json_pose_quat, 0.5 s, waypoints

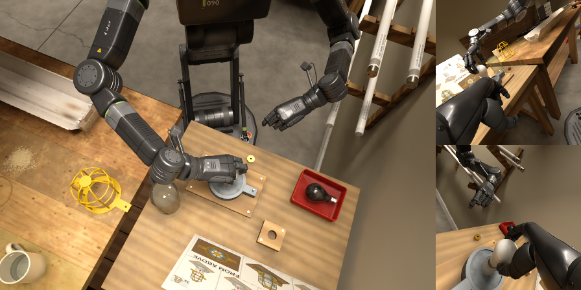R 521 -60 118, 0 34 -94, 3 94 34, 52, tips 16 12 124, 24 78 125, 6 78 125, -10 42 56, -22 41 51. L 346 121 59, -6 -35 -94, -36 88 -31, 27, tips 15 -18 124, 16 -76 125, 6 -44 74, -10 -40 66, -22 -39 60. Base. Camera 789 -173 947, -39 10 -91, 17 99 4
{"right": {"position": [0.521, -0.060, 0.118], "rotation": [0.001, -0.014, -0.985, -0.175], "gripper": 0.052, "thumb": [0.016, 0.012, 0.124], "index": [0.024, 0.078, 0.125], "middle": [0.006, 0.078, 0.125], "ring": [-0.010, 0.042, 0.056], "little": [-0.022, 0.041, 0.051]}, "left": {"position": [0.346, 0.121, 0.059], "rotation": [0.059, 0.176, -0.968, 0.169], "gripper": 0.027, "thumb": [0.015, -0.018, 0.124], "index": [0.016, -0.076, 0.125], "middle": [0.006, -0.044, 0.074], "ring": [-0.010, -0.040, 0.066], "little": [-0.022, -0.039, 0.060]}, "base": [0.000, 0.000, 0.000]}

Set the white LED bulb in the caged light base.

{"right": {"position": [0.520, -0.061, 0.117], "rotation": [-0.049, -0.282, -0.943, -0.171], "gripper": 0.037, "thumb": [0.015, 0.031, 0.122], "index": [0.023, 0.069, 0.124], "middle": [0.006, 0.070, 0.123], "ring": [-0.010, 0.043, 0.056], "little": [-0.022, 0.042, 0.050]}, "left": {"position": [0.346, 0.122, 0.059], "little": [-0.021, -0.039, 0.059]}}
